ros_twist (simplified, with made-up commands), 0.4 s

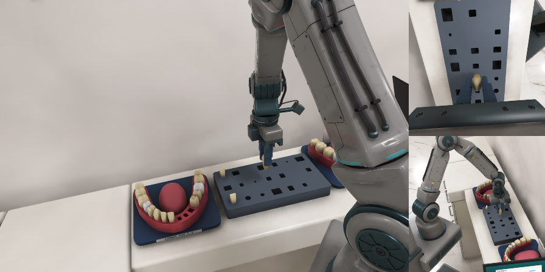R 384 -251 114, 1 0 -100, -75 66 -1, 19. Base. Camera 77 379 627, 54 -66 -52, -81 -58 -11

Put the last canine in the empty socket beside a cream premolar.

twist: {linear: {x: 0.112, y: 0.207, z: 0.039}, angular: {x: 0.01, y: 0.00, z: 0.66}}
gripper: {position: 0.000}
cmd_vel: {linear: {x: 0.000, y: 0.000}, angular: {z: 0.000}}
